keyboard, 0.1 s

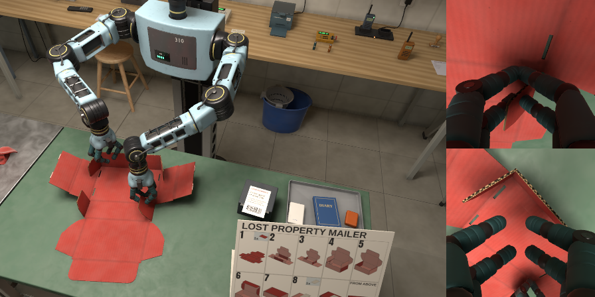R -376 956 813, -1 100 -1, 71 1 70, 19, tips 19 -22 127, 19 13 126, -19 13 124, -19 -13 124. L -228 1020 682, 5 99 -15, 99 -3 12, 0, tips 19 3 130, 19 -7 131, -19 -9 131, -19 6 128. Base. Camera 1882, 3 74 67, 100 -5 0

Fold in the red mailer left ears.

R> a4 f1 s3 k1 e7 z39 thumb 0 1 -2 index 0 -1 -2 middle 0 -1 -1 ring 0 2 -1
